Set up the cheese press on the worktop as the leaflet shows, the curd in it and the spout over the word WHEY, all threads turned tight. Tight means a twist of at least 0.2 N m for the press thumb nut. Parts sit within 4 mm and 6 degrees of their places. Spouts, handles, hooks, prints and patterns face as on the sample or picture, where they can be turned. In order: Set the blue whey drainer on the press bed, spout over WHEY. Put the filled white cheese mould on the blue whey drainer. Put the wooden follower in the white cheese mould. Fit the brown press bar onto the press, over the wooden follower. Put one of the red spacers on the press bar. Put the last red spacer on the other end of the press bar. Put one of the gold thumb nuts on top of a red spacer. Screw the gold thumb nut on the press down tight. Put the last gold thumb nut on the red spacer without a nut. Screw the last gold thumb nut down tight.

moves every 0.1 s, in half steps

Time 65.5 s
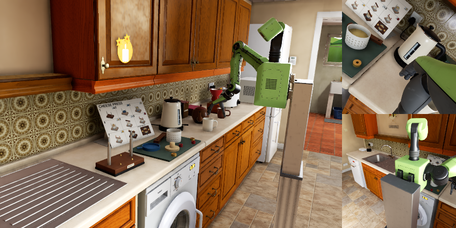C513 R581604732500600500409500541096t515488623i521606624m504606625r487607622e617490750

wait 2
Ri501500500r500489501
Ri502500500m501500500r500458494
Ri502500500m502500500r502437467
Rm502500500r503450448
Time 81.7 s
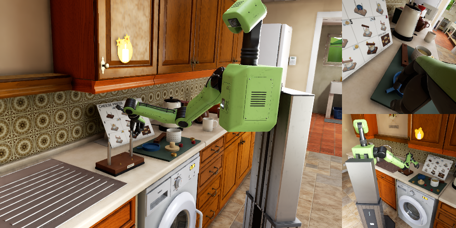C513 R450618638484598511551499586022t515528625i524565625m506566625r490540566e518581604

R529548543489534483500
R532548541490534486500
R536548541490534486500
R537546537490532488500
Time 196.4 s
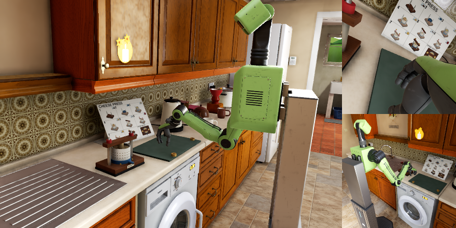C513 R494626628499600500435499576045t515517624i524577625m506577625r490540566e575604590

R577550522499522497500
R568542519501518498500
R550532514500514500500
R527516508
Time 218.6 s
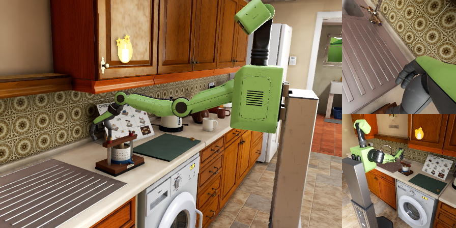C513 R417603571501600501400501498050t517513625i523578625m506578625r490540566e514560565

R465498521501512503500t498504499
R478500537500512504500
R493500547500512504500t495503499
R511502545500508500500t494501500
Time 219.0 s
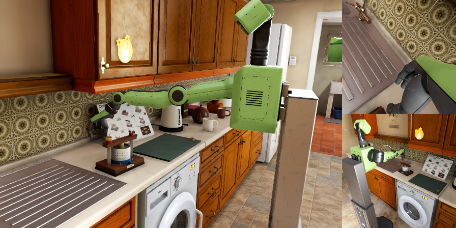C513 R413603578499600501400499507043t518520624i523578625m506578625r490540566e510547569

R527504536500502496500t493498500
R539506516t496496500
R544504501501496498500t498494500
R542502479502490501500t500495501
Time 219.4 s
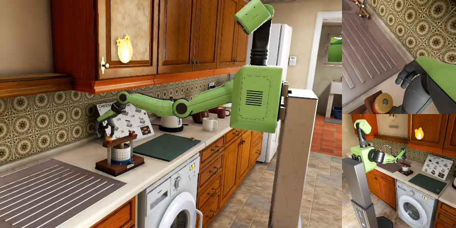C513 R421604581501600501400501505046t511517623i523578625m506578625r490540566e515562569

R536500466500488500500t502496501
R523500472500492500500t503499500
Rt503501500
R501500498
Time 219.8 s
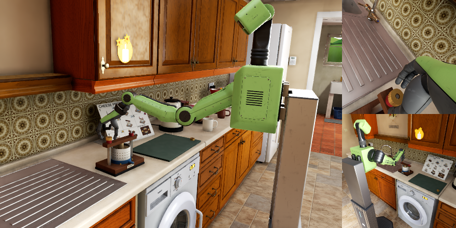C513 R425604577501600501400501500048t514515624i523578625m506578625r490540566e519570565

hold
Rt500502500i500498500m500498500
R503500497506490500500t500505500
R506502496514480503500t500501500i500499500m500499500
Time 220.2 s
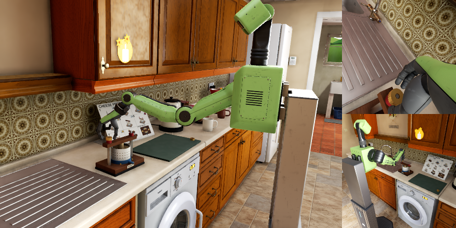C513 R425604577500600504400501495043t515518624i523577625m506576625r490540566e519570565

R506502496518472502500t501506500i500497500m500497500
R505502498520472503500t500499500i500499500m500500501
R505502498519472505500t500499500
R507504498519472505500m500501500
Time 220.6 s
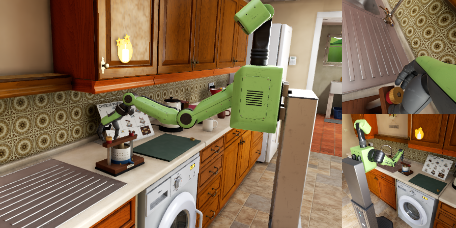C513 R426604577495598518403500475042t515519624i523575625m506576626r490540566e520573563

R505502498521472506500
R503502497521474508500
R503502497513482505500
R501500498506492502500
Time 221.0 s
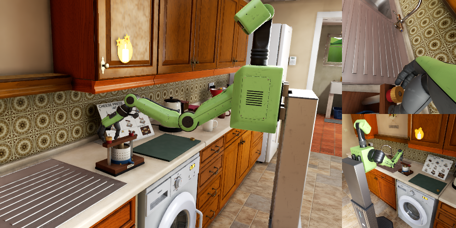C513 R427604577488595528408500460043t515518624i523575625m506576625r490540566e522576561

hold
Rt500502500i500498500m500498500
Rt500505500i500496500m500495500
hold
Rt500504500i500496500m500495500
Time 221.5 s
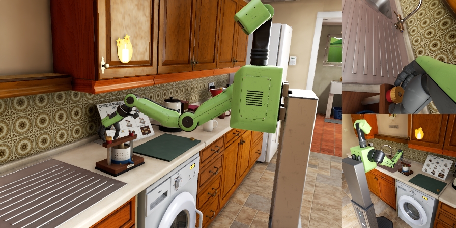C513 R426604577488595528408500460035t515522624i523572625m506572625r490540566e522576561

Rt500504500i500496500m500495500
Ri500496500m500495500
Rt500504500i500496500m500500499
Rt500504500i500496500m500501499
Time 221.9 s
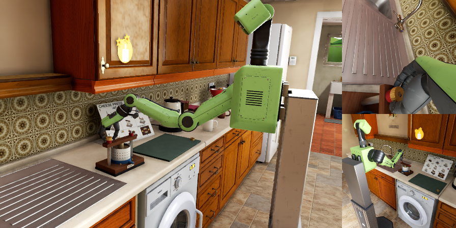C513 R426604576488595528408500460028t515526624i523568625m506569625r490540566e522576561

Rt500499500i500501500m500499500
Rt501509498i500496499m500493499r500500499
Rt502522493i499489497m500487496r500500497
Rt503529490i498485496m499484494
Rt502521493i498489497m499488496r500500497
R501498503492510497500r500500497
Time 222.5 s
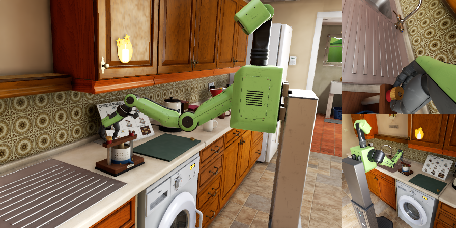C513 R426604576488595528408500461023t515529624i523567625m506567625r490540562e522576561

R499498504485520494500
R499498504479528492500t502522493m500488495r500501497
R499498504479530494500t503525491i499487496m500486494r500501497
R498498506479530494500t504528489i498485496m500485494
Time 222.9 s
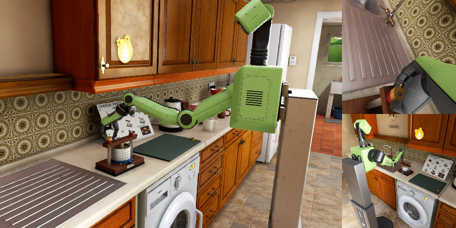C513 R426604576497599515402500479023t514529624i524566625m506567625r490541558e520573563

R500498504481530495500t504530488i498485495m500485494r500501498
R500498504480530497500r500501498
R500498504479530499500
R500498504479530499500
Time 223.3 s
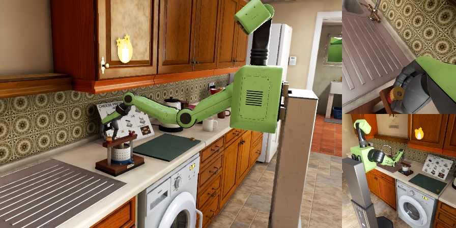C513 R426604577500600500400500501023t513529624i524566625m506567625r490542556e520572564

R502500505480530501500
R502500505480530503500
R502500505480532503500t507530488r500501500
R502500505480530503500
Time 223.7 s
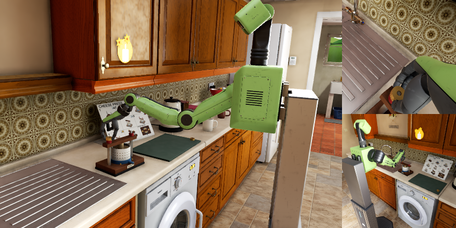C513 R426604577497599486403500522022t512529624i524566625m506567625r490543556e521574565

R502500505479530505500
R502500505478530507500
R505500504478530507500
R503500503485520505500t509530488
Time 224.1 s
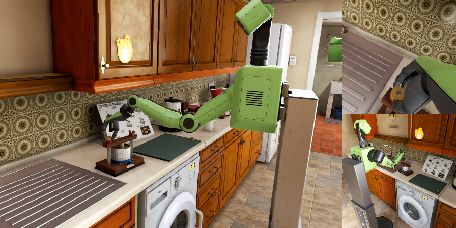C513 R426604577488596473409500542022t511530623i525566625m507568625r490543556e524578565

hold
hold
R501500503t509525490i497487495m499486495
Rt504511497i499495498m500494498
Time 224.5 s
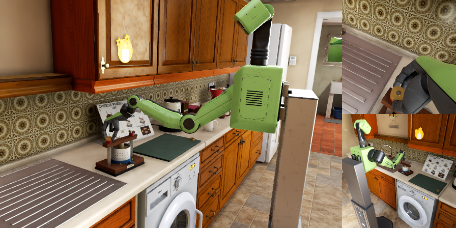C513 R426604577487595473410500543023t512529623i524566625m506567624r490543556e524578565

Rt500499500i500501500m500501500
Rt500498500i500502500m500502500
Rt500497500i500503500m500503500
Rt500497500i500503500m500503500
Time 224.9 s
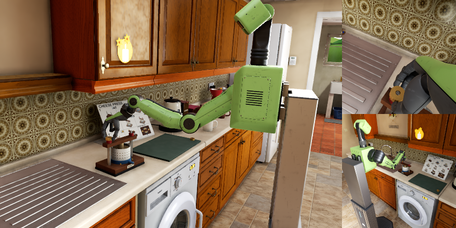C513 R426604577487595472410500543029t512526624i525570625m507570625r490543556e524578565

Rt501491500i499508500m500507500r500499504
Rt502492501i499506500m500504501r500498506
Rt503494501r500497507
Rr500499505
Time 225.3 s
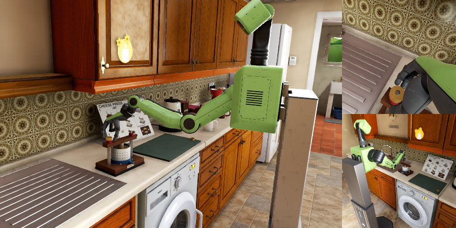C513 R427604577487595472410500543043t514518624i524576625m507575625r490540563e524579565

Rr500500504
Rr500500502
Rm500501500
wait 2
R499500497508490496500
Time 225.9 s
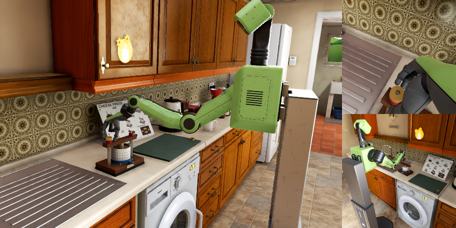C513 R427604577487595472410500543044t515517625i524576625m507576626r490540566e524578565

R499500497515478493500
R497498497520470492500
R497498497521470495500
R500498496521470495500
